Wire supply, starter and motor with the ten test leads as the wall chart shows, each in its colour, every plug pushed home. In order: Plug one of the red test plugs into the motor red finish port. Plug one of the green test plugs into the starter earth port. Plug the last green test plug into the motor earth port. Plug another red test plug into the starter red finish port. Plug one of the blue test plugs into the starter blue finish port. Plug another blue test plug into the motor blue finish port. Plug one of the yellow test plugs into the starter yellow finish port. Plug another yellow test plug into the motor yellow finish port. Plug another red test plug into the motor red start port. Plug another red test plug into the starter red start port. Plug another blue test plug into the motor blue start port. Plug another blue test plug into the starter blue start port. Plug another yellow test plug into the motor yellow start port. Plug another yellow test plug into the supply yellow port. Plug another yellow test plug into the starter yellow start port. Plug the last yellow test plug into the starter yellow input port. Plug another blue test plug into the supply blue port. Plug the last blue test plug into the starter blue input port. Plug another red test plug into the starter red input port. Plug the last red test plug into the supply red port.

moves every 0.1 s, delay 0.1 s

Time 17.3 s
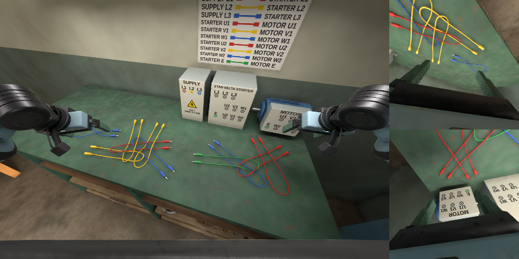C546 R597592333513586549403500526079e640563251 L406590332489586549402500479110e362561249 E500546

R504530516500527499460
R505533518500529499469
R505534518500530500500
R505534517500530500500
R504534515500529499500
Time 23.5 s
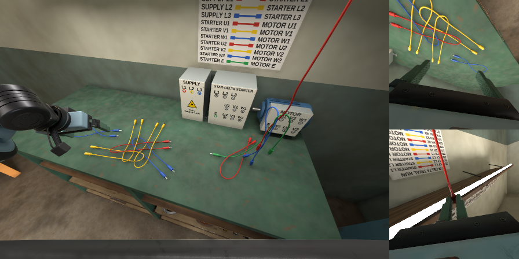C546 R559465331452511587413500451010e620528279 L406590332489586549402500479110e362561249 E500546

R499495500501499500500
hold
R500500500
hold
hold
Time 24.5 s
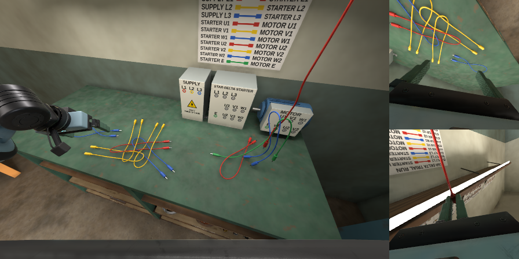C546 R558461330450509586413500450010e619527280 L406590332489586549402500479110e362561249 E500546

hold
hold
hold
hold
hold
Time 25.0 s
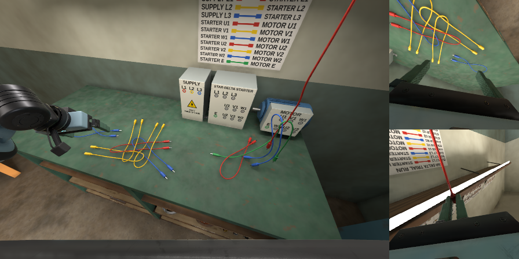C546 R558461330450509586413500450010e619527280 L406590332489586549402500479110e362561249 E500546

hold
hold
hold
hold
R499500498
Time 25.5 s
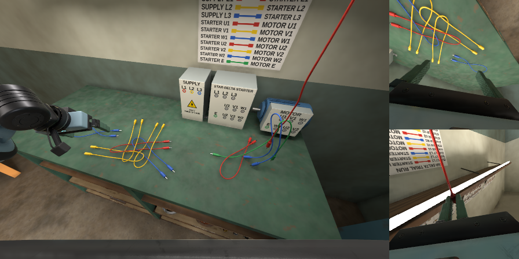C546 R558461330450509586413500450010e619527280 L406590332489586549402500479110e362561249 E500546

R498501495
R496502490
R494502485
R492502481
R491503479
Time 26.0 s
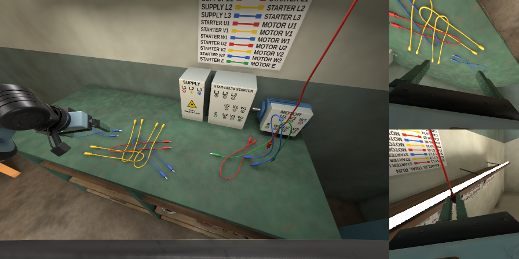C546 R556462325450509586413500450010e619527279 L406590332489586549402500479110e362561249 E500546

R491504478
R491504478
R490504478
R490504478
R489505476
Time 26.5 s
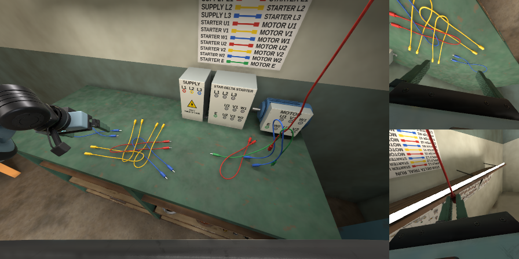C546 R551464313450509586413500450010e620524278 L406590332489586549402500479110e362561249 E500546

R489508475
R489516476499500500500
R491525479498500499500
R495536487497500498500
R498543495496500498500
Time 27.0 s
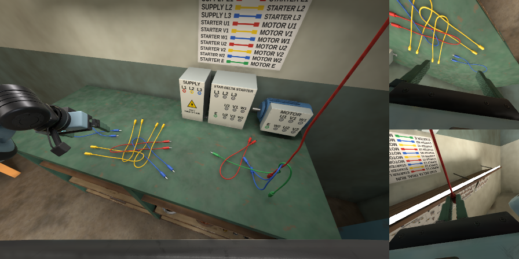C546 R546471302450510586413500450010e621524277 L406590332489586549402500479110e362561249 E500546

R502548502495501497500
R506549506495502497500
R514547513494504496500e521528481
R522542520492506496500e521526478
R529536525491508496500
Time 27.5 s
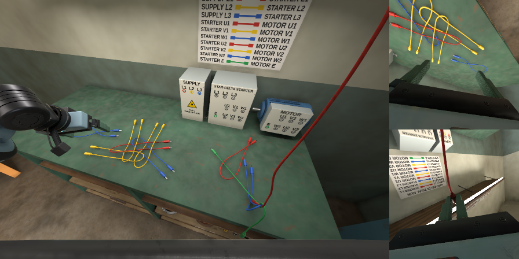C546 R550498304455521587411500454010e632541269 L406590331489587549402500479110e362561249 E500546

R533532528491510496500
R535530530490511496500
R536530530490511496500
R536531530490511497500
R536533529490511497500
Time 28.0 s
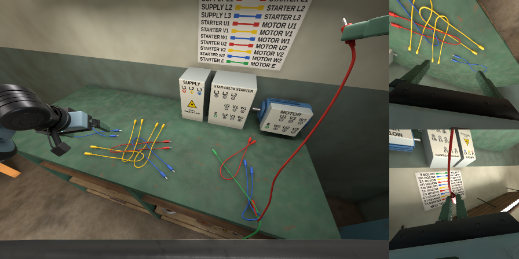C546 R568516320473539588404500471010e638549259 L406590332489586549402500479110e362561249 E500546

R534538526489511497500
R531542522489511498500
R528547517489511498500
R525551513489510498500
R520555508489510499500
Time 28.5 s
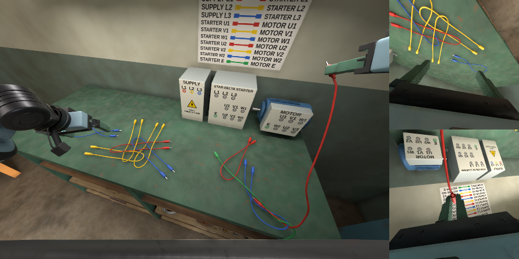C546 R585539333493558581400500491010e641555252 L406590332489586549402500479110e362561249 E500546

R517558504489509500500
R515560501489509500500
R515560500489509500500
R514559500490509501500
R513558500490509501500e501508494
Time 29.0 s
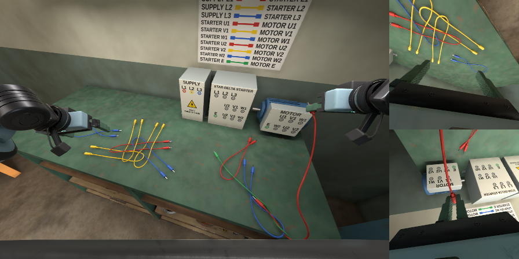C546 R594571335505573568400500508010e643560245 L406590332489586549402500479110e362561249 E500546

R513557500490508501500
R514553500490508501500
R513552503491507502500
R512548509493506502500
R511542516495505501500
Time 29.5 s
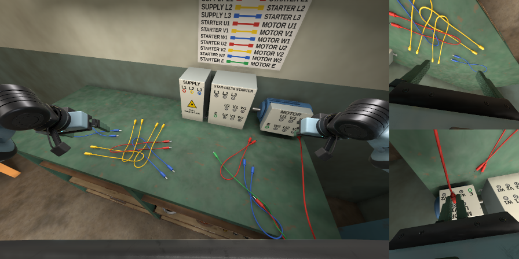C546 R601599335512583554402500521010e642565245 L406590332489586549402500479110e362561249 E500546

R511534521497503501500
R509526524
R507519523499500500500
R505512518
R504506511
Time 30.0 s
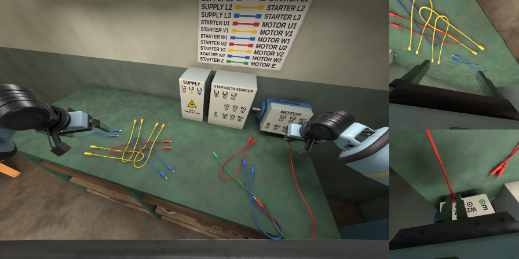C546 R606617347513587548403500526010e636575253 L406590332489586549402500479110e362561249 E500546

R502503505
hold
R499500500
hold
hold
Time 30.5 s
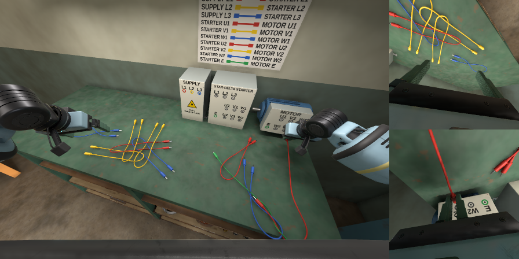C546 R607618349513587548403500526010e635575253 L406590332489586549402500479110e362561249 E500546

hold
hold
hold
hold
hold
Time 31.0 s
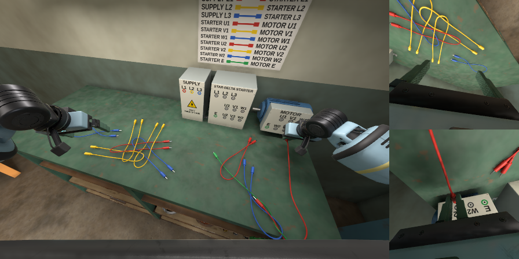C546 R607618349513587548403500526010e635575253 L406590332489586549402500479110e362561249 E500546

hold
hold
hold
hold
hold
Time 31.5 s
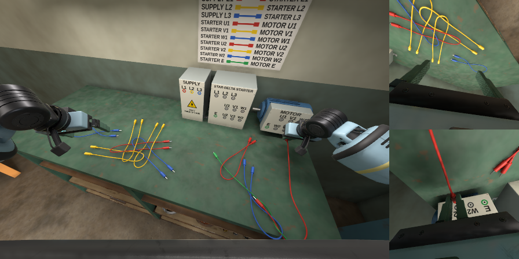C546 R607618349513587548403500526010e635575253 L406590332489586549402500479110e362561249 E500546

hold
hold
hold
hold
hold
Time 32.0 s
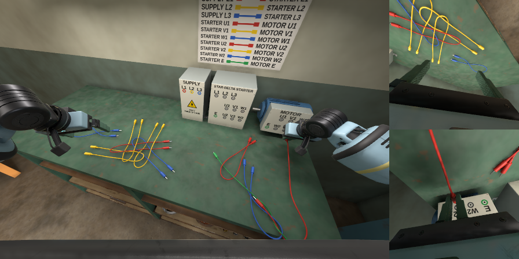C546 R607618349513587548403500526010e635575253 L406590332489586549402500479110e362561249 E500546

hold
hold
R502500505
R504499511
R503500513
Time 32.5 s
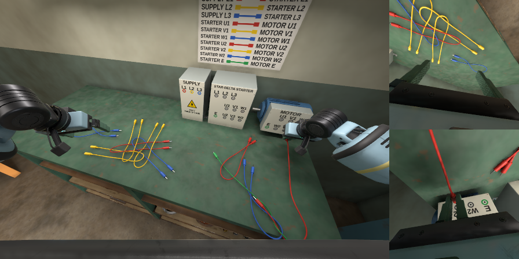C546 R607618351513587548403500526010e634576255 L406590332489586549402500479110e362561249 E500546

R503500511501501500500
R503500509
R502500508
R502500508
R503500510e497498507
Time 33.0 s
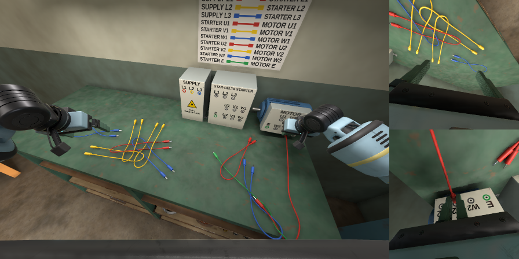C546 R608618356513586548404500526010e632577258 L406590332489586549402500479110e362561249 E500546

R503499512
R503499512
R503500510
hold
R501499503
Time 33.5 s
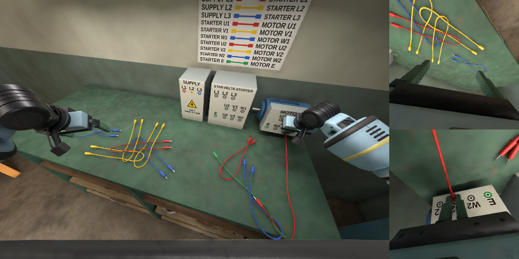C546 R609618359513587547404500527010e631576261 L406590332489586549402500479110e362561249 E500546

R500499499
R499499498
hold
R499499499
hold
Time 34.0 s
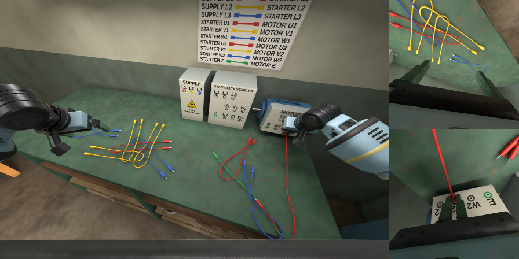C546 R609618358514586548404500527010e631576259 L406590331489586549402500479110e362561248 E500546

hold
hold
hold
hold
hold
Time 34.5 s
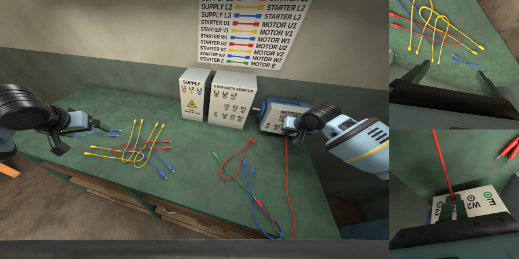C546 R609618358514586549404500527010e631576259 L406590331489587549402500479110e362561248 E500546

hold
hold
hold
hold
hold
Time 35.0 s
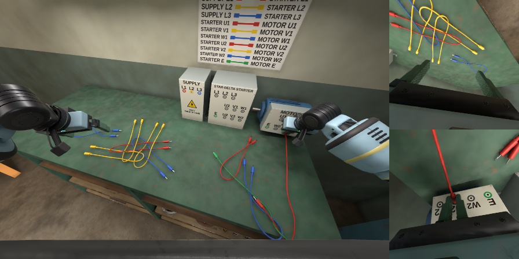C546 R609618358514586549404500527010e631576259 L406590331489587549402500479110e362561248 E500546

hold
hold
hold
hold
hold
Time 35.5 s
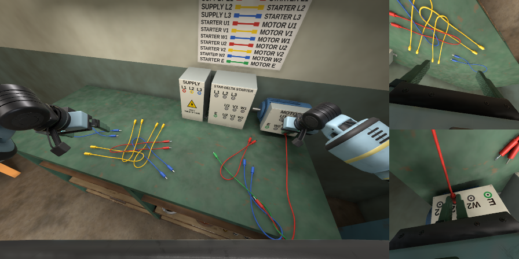C546 R609618358514586549404500527010e631576259 L406590331489587549402500479110e362561248 E500546

hold
hold
hold
hold
hold
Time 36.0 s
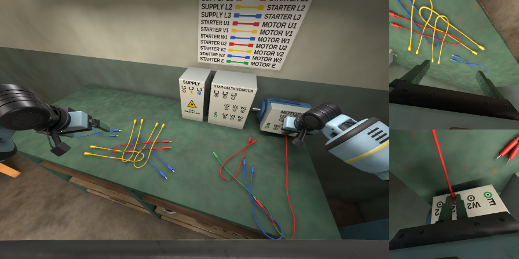C546 R609618358514586549404500527010e631576259 L406590331489587549402500479110e362561248 E500546

hold
hold
hold
hold
hold
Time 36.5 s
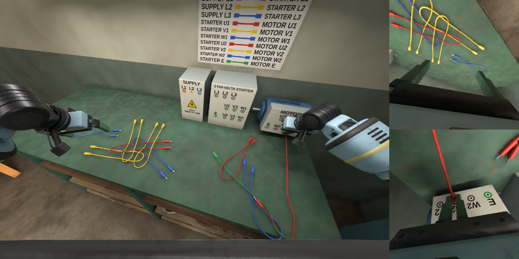C546 R609618358514586549404500527010e631576259 L406590331489587549402500479110e362561248 E500546

hold
R500499499500500500514
R500498499500500500516
R498494494
R496489488
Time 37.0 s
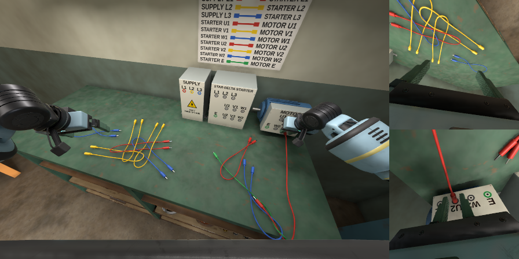C546 R609618358514586549404500527026e632576259 L406590332489586549402500479110e362561249 E500546

R494481478
R491475470499499500500
R484477464499495500500
R476484462499491500500
R467497464500485500500
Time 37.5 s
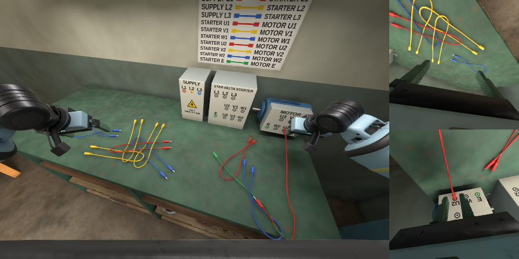C546 R604607343511586549402500522026e637571252 L406590332489586549402500479110e362561249 E500546

R460510467500479500500
R459517470499478500500
R463517475499480501500
R473513482499485501500
R483508488500490500500
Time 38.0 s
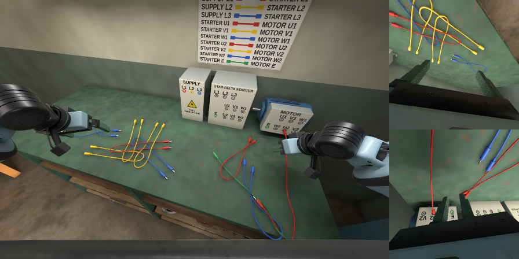C546 R583613326493587550401500485026e641569243 L406590332489587549402500479110e362561249 E500546

R492504494500495500500
hold
hold
R500500501
B500501501
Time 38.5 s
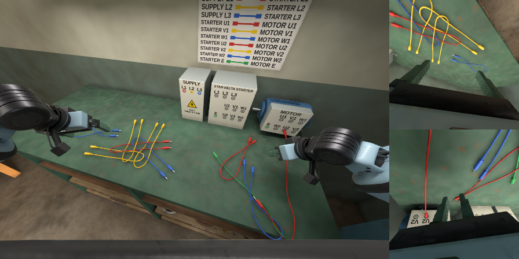C546 R581614325490586549402500481026e641570243 L406590332489586549402500479110e362561249 E500546

B501504510
B503510526
B505516544
B507521556
B507524560
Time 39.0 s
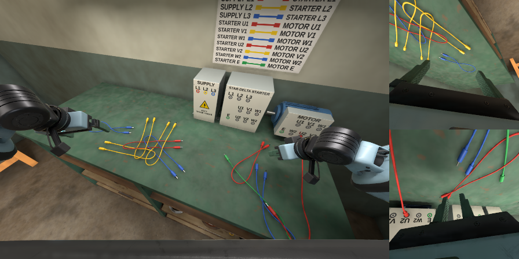C546 R581614325490586549402500481026e643570240 L405590331489586549402499479110e364561251 E500546

B507523558
B506519549
B504512534
B502505516
hold
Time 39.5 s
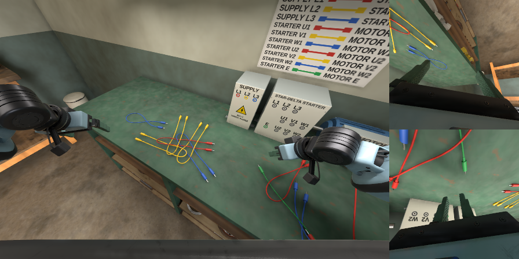C546 R581614325491587549402500481026e642570243 L406591332490587549402500479110e363561248 E500546

hold
hold
hold
hold
hold
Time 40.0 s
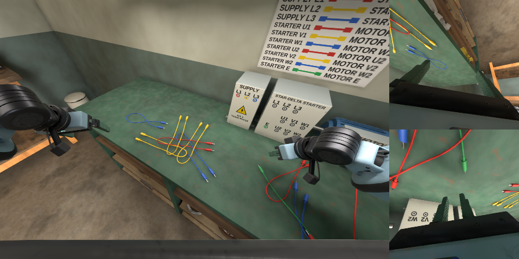C546 R581614325490586549402500481026e641570243 L406590331489587549402500479110e362561249 E500546

hold
R493503491
R486508481
R482517474
R482523473500501500500
R488521483
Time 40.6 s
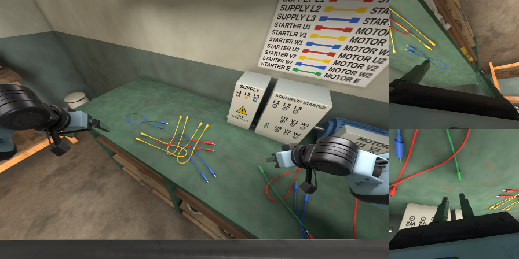C546 R576618318490586549402500481026e641571241 L406590332489586549402500479110e362561249 E500546

R495515493
R498508499
hold
hold
hold
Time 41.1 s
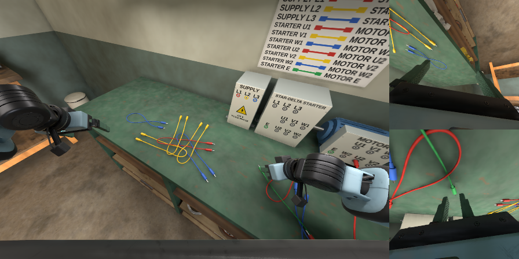C546 R572624314491586549402500482026e640574240 L406590332489586549402500479110e362561249 E500546

hold
R500505502
R500512504500499500500
R499517505
R499518506500499500500
R498514506
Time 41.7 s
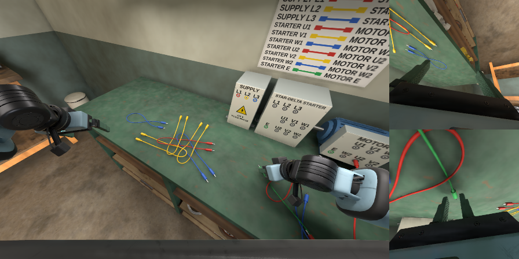C546 R572630315490586549402500481026e640577241 L406590332489586549402500479110e362561249 E500546

R499509504
hold
R500501500
R500501500500499500493
hold
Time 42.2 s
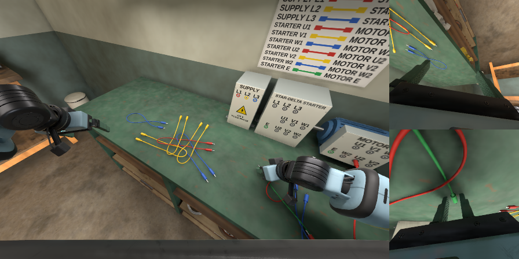C546 R572633317490586549402500480025e638579241 L406590332489586549402500479110e362561249 E500546

hold
hold
R500501500500500500480
hold
hold
hold
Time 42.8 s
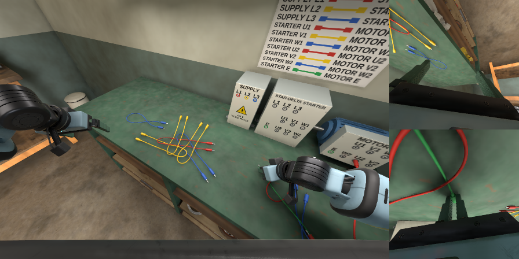C546 R572633317489586550402500479010e638579241 L406590332489586549402500479110e362561249 E500546

R500500501
R499498504
R497495510
R495490518500501500500
R493486524
R491484527
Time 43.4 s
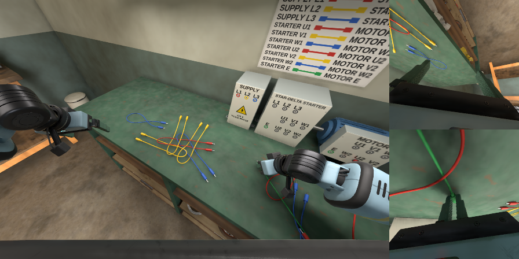C546 R570629324490586549402500480010e635582247 L406590332489586549402500479110e362561249 E500546

R490484528
R488484529501500500500e485504526
R486483530501499500500
R484483530501499500500
R482483531502499501500
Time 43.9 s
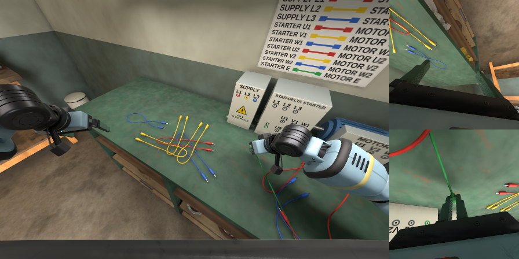C546 R563621338490586550402500479010e629584258 L406590331489586549402500479110e362561249 E500546

R480482530
R479479529503499500500
R478475525503500500500
R477472522503501501500
R476469518504502501500
